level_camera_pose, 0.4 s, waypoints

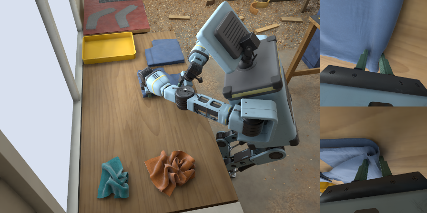R 122 1179 1185, -40 91 8, 19 17 -97, 31. L -70 1180 1150, 4 97 22, 19 21 -96, 31. Base. Camera 1198, 0 75 66, 100 0 0
R531795546460591508519517403031 L483795538504597522519521404031 B500500500

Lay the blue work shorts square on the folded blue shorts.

R530795548459590515519525405018 L482796539503595531519530406018
